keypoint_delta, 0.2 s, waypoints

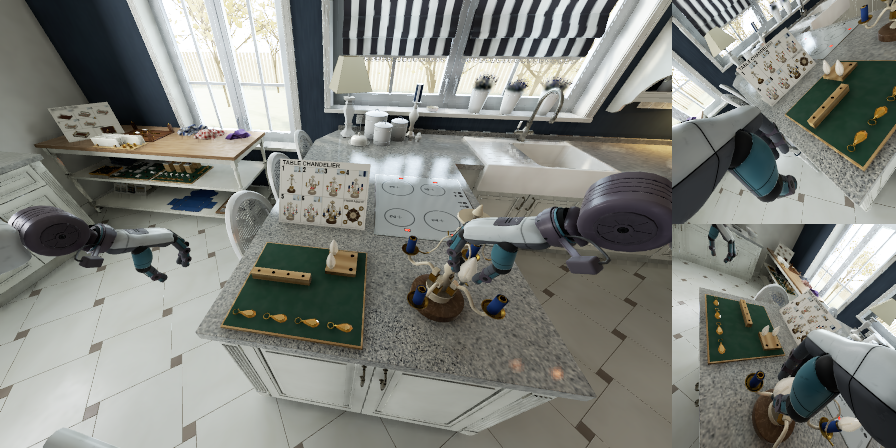R 295 396 319, 0 100 1, -62 0 78, 24, tips 21 36 153, 29 80 155, 6 80 154. L -462 499 408, 0 100 0, -47 0 -89, 40, tips 22 -28 153, 30 -89 155, 6 -88 155. Base. Head 13 40. Camera 696, 0 64 77, 100 0 0

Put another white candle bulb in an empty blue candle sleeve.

R557506493490500509506500486t502522493i500483495m500492497 L501499500503500504498500496t500500500i500500500m500500500 B500500500 E499500
